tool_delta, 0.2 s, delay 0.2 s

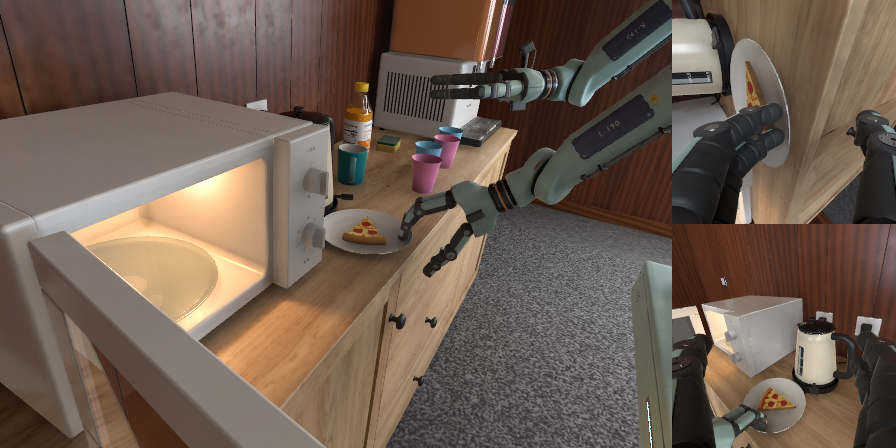R 259 145 901, -97 7 -23, -22 14 97, 152, tips 0 -92 177, 15 90 178, -15 90 178. L 184 423 784, -78 59 19, 58 80 -14, 80, tips 0 92 177, 15 -11 178, -15 -11 179. Camera 448, 3 46 89, 100 -7 0

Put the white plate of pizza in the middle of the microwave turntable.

R500500500500500500500 L500519484503500500499t500500500i500501499m500500500
